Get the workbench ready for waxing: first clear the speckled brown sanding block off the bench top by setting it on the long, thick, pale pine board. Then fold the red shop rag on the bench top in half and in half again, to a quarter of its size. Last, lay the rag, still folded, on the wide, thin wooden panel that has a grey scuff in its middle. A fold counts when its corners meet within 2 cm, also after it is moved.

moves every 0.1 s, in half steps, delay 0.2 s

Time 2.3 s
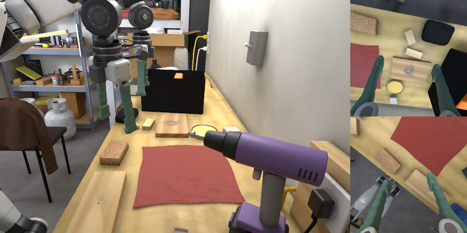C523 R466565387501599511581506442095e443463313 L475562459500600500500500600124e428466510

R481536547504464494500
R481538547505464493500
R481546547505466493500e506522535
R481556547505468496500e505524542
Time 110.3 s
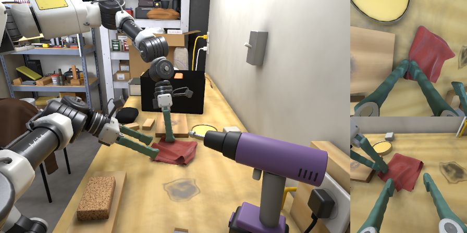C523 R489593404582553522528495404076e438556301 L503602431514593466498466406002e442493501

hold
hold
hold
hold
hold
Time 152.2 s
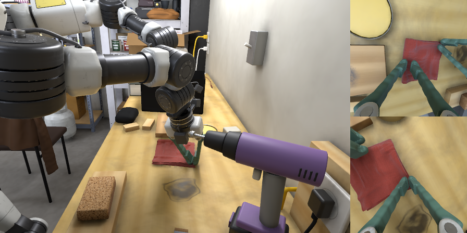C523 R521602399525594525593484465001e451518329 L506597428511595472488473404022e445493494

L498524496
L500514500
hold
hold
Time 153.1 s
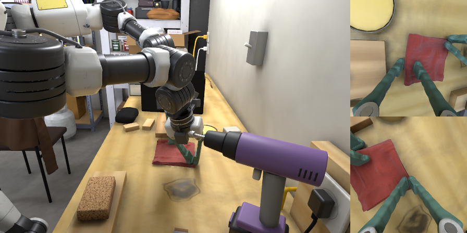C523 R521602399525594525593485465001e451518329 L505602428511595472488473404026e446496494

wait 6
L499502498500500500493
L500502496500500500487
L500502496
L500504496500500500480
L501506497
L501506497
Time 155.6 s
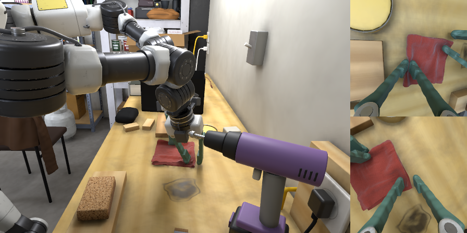C523 R521601399525594525593485465024e451517329 L505603426511595472488473404001e446497493

R499480498
R488474493
R476470487
R478478486
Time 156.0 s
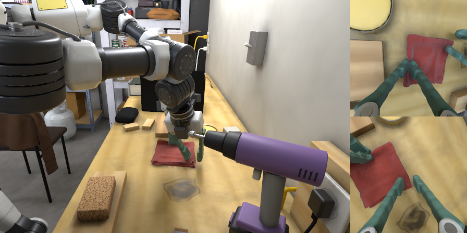C523 R521597398525594525593484465024e452515326 L505603426511595472488473404001e446497493

R483488488
R491496495
R497500499
hold
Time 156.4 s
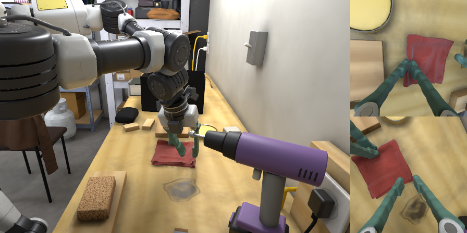C523 R517593396525593525592484465024e452515320 L505603426511595472488473404001e446497493

hold
R489496501 L499494503500500500522
R473490504e501494484 L499490503
R453478505e502484472
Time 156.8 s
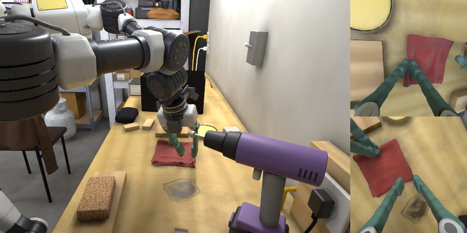C523 R516592396525594525593485466024e452515320 L505603427511595472488473404001e446497494

R439466508499500498500e503468470
R437456504496500497500e504448480 L500496500
R443452501495500498500e502434490 L500490500
R460460500496502500500e500436500 L500488500
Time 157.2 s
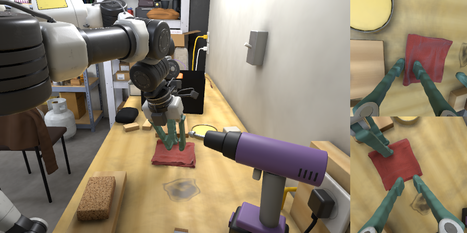C523 R504585397527593524592482465024e453508314 L505602427511595472488473404024e446496494

R476472501496502500500e497450504 L500490500
R489486501e498474505
L500498500
hold
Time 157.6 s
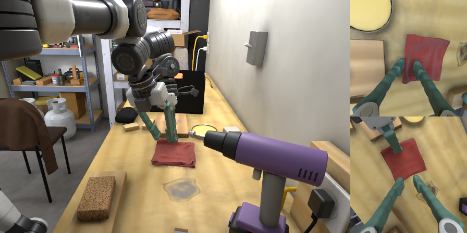C523 R497579397528594521592480465024e453497313 L505600427511595472488473404024e446495494

hold
L507508501500498500500
L512516501500496500495
L507516501
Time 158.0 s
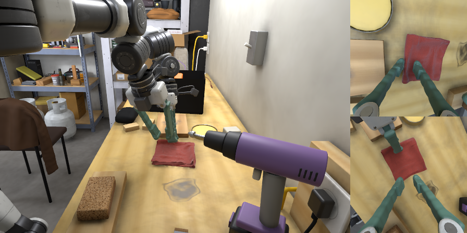C523 R497579397528594521592480465024e453497314 L506600427511595472489473404024e446495494

L504508498500498500490
L501504497
L498502496500500500487
L499504498
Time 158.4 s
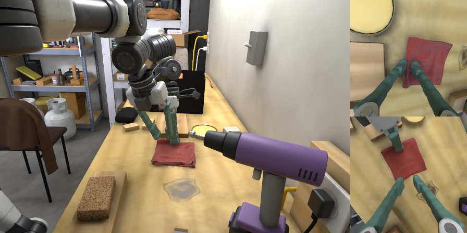C523 R498579397528594521592481465024e453497314 L507602427511595472490473404013e446497493

L499506498
hold
L500500500
L500488504
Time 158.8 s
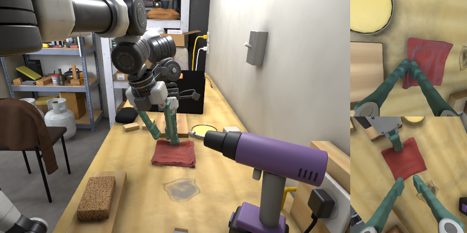C523 R498579397528594521592481465024e453497314 L507603426511595472490473404001e446497492

L499476512497498499500
L498464519
L496458524496498502500
L497460535
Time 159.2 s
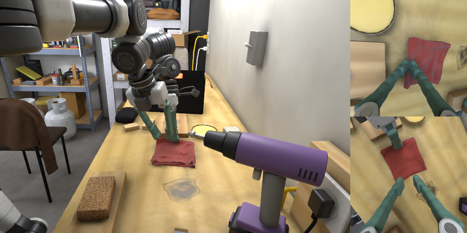C523 R498579397528594521592481465024e453497314 L506598428512595471491472404001e445495496

L496468546498498501500
L494480561500496500500
L495490572503496501500
L497498575504496500500e476486534
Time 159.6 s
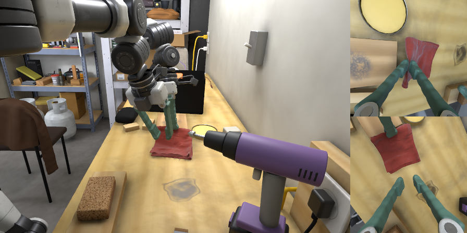C523 R498579397528594521592481465024e453497314 L505591439512595470493471405001e440491504

L498500574506498499500
L498500572509498500500
L498502574512498501500
L502504572511498499500
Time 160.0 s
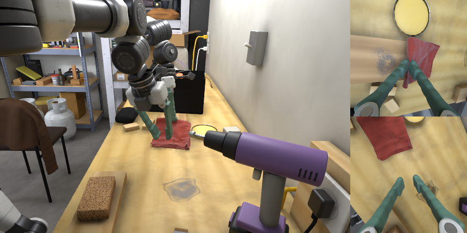C523 R497579397528594521592481465024e453497314 L505591455513596474495475403001e435489512

L502508568509500500500
L500512560507500501500
L500516551
L501520542504498500500
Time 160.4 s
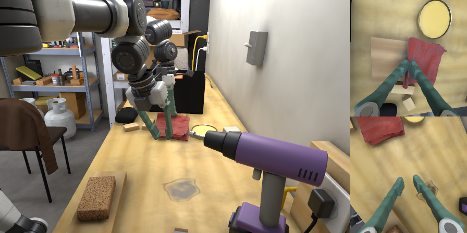C523 R497579397528594521592481465024e453497314 L505592470513597481495481402001e433488515

L501520535
L501518529502500499500
L500514522
L500506513502500499500
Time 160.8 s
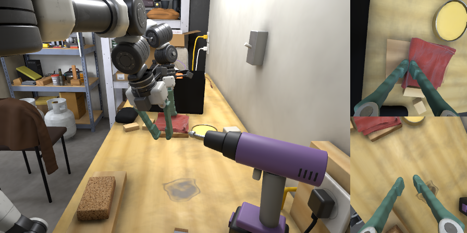C523 R498579397528594521592481465024e453497314 L505597478513598482496483402001e432491517

hold
L500500500
hold
hold
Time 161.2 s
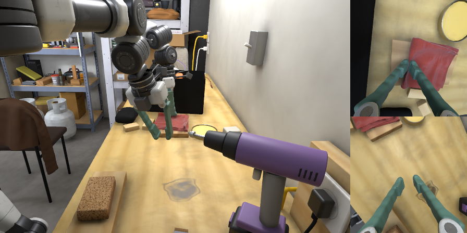C523 R498579397528594521592481465024e453497314 L505598480514598483496484401001e431491518

L500500500500498500500
L500502500500496500500
L500502500500494500500e502494499
L502502499500492500500
L501500497500494500500
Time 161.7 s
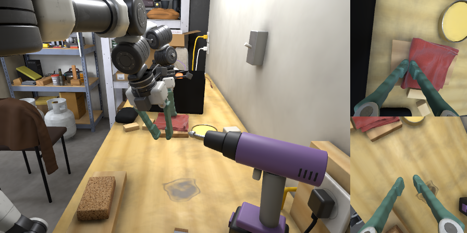C523 R497579397528594521592481465024e453497314 L505598480514598483498483401001e431491518

L500502500500494500500
L502502499500494500500
L502504499500492500500
L500504500500492500500
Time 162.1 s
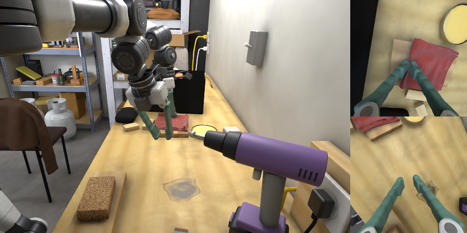C523 R498579397528594521592481465024e453497314 L505598480515598484503483401001e431491518

L500504500500494500500
L500504500500494500500
L500506500500494500500
L499506498500494500500
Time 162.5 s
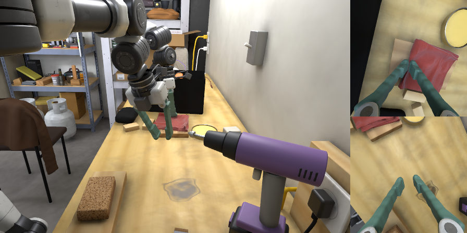C523 R497579397528594521592481465024e453497314 L506598480516598485508483402001e431491518

L499506498500494500500
L500504500500494500500
L500504500500494500500
hold
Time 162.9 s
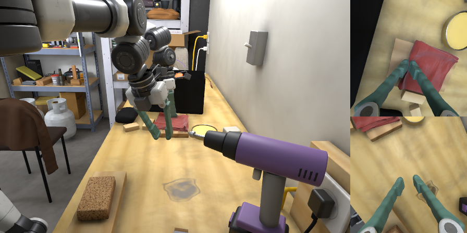C523 R497579397528594521592481465024e453497314 L506599479517598485513483402001e431492518

hold
hold
L498500501
R500500500 L498496501500500500520
L501494502
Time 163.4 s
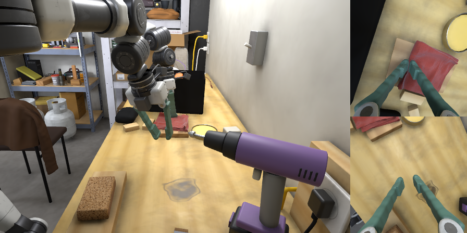C523 R497579397528594521592481465024e453497314 L506599480517598486515483402001e431492519

L501492502498500501528
L499490503
L500486504
L501480502
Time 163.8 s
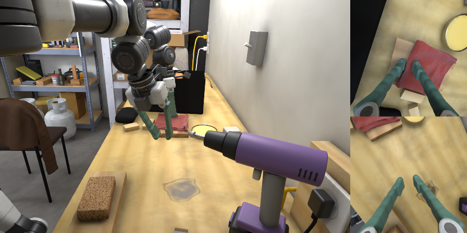C523 R497579397528594521592481465024e453497314 L506597480517597485514483403030e430491519

L501474497
L498462492503500501500
L495452485503502501540
L486456462503504501540
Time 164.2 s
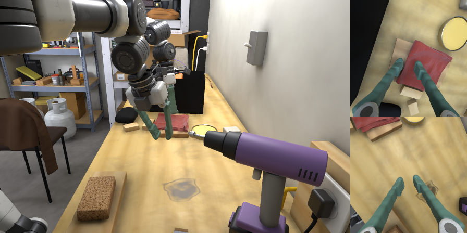C523 R497579397528594521592481465024e453497314 L506591480517598486515483403030e430488519

L475468441505506502540
L470476426507508501540e515472468
L468482420510510502540e519468462
L469486424508510503530
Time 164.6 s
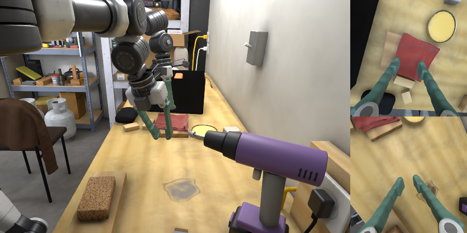C523 R497579397528594521592481465024e453498314 L501583468516598489510487401060e431482515

L474486433507508501500
L479492452505506502500
L488494470
L494498487
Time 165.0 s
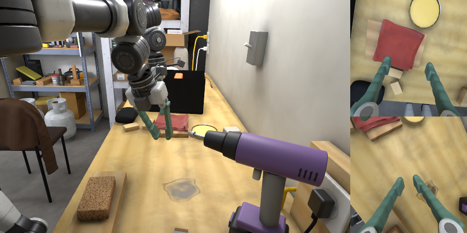C523 R497579397528594521592481465024e453497314 L495580453515599494504493400090e435478507

L498500496500502500500
L500500500
hold
R499500503500500500540 L501498502
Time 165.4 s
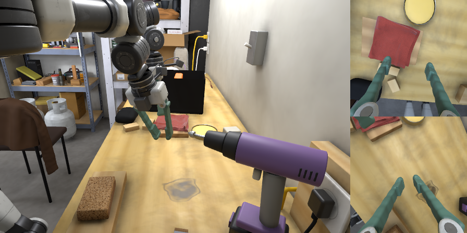C523 R497579397528594521592481465024e453497314 L494580452514599494503493400090e436478506

R496504511503498501540 L504490507
R491508522507498501540 L507480514
R483516542514498502540 L512464525
R474522561521496503540 L515450535
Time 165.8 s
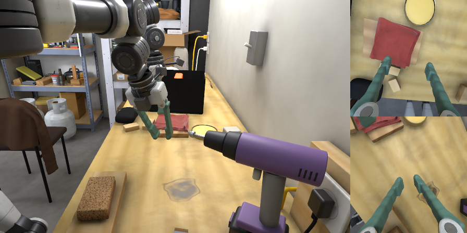C523 R496580400527593523592482465039e453499314 L495578453514599494503493400090e435477507

R468526576526494503527 L517442539
R465528584530494503500e499554494 L516444537e482468504
R464530586532494502500 L512458530
R463530585530494503500 L509474518
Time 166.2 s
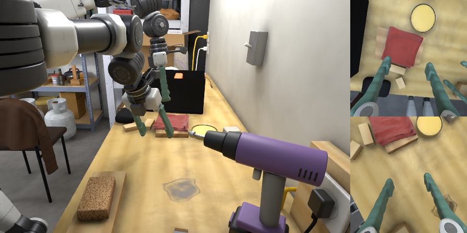C523 R490585416524588541594490466080e453509314 L498566461514599493503493400090e431471509

R465528579528494502500 L504490507
R472524570525496501500
R480516550518498500500 L500500500
R488508530512498501500e496520500
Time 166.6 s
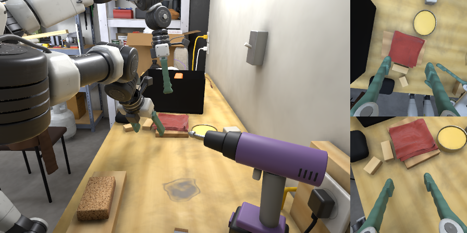C523 R483592433521578559595499469080e451523315 L499562464514599493503493400090e430469510

R494504514507498501500
hold
hold
hold
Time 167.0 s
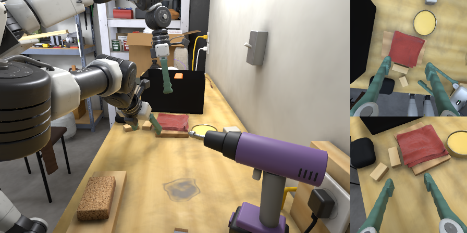C523 R481593437520575563595501470080e451526315 L499562464514599494503493400090e430469509

R504494489497500499500 L507512501501500502506
R507484474493502499500 L517526498501502502500
R515472453486502498500 L532546498504506503500
R519462435479502499500 L543566497506510504500
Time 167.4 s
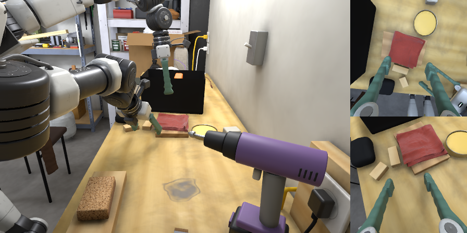C523 R482591435520576562595499469080e451524314 L501565463513599494503494400095e432470508

R523454420476504501500e508426485 L551580495506510504500
R525450414473504500500 L554584496508510503500
R522450418472504498500 L550582498507510501500
R519456426475504499500 L541574498504508500500
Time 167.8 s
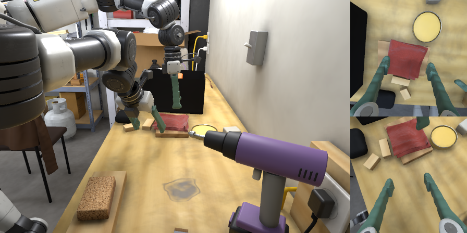C523 R486581418523585547594493467080e453510310 L512581463509600498495498400096e442480495

R514468446482502500500 L526558498e521550474
R508482467489500501500 L513544500502502499500e512540488
R505492487 L509534500
R500500496 L503528501
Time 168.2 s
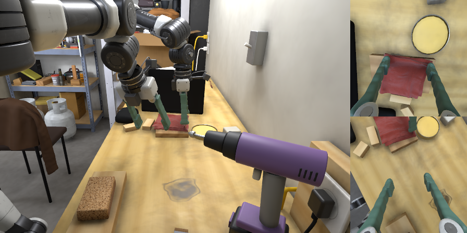C523 R490574406524590536594488467080e453500308 L518594462509600500491500400096e447490487

L504508500
hold
R500502500
hold
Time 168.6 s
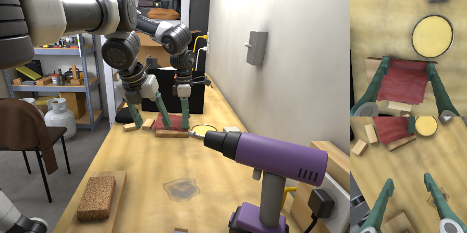C523 R490574405524591535594488467080e453500309 L519598462509600500491500400096e448493487

hold
hold
L501490502
L500474500
L496452500
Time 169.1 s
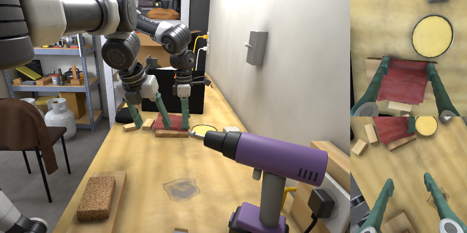C523 R490574405524591535594488467080e453500309 L519598462509600500491500400096e448492487

L487436500499498498500
L467432501496496497500
L446434500496496495500
L436438502496494495500
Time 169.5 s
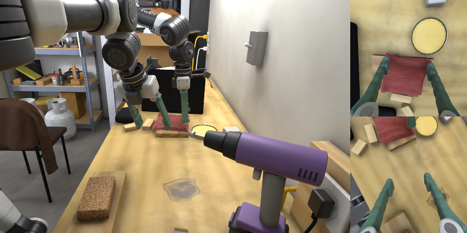C523 R490574405524591535594488467080e453500309 L517587462510599499492500400096e444484493

L436444502494494496500
L453458499495496498500
L470474499
L487490500
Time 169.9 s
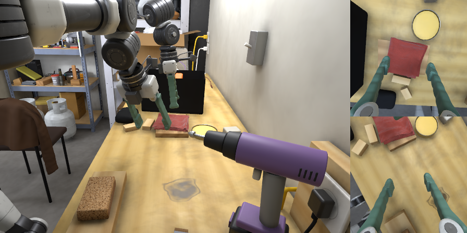C523 R490574405524591535594488467080e453500308 L503573463515599496496497400096e435477507

hold
hold
L500500500
hold
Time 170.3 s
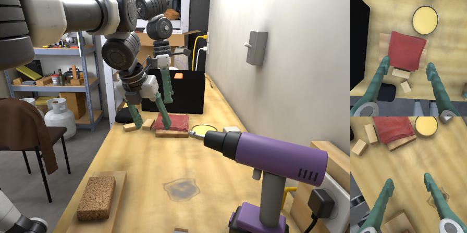C523 R490574405524591535594488467080e453500309 L501571463514599496496496400096e434476509

hold
hold
hold
hold
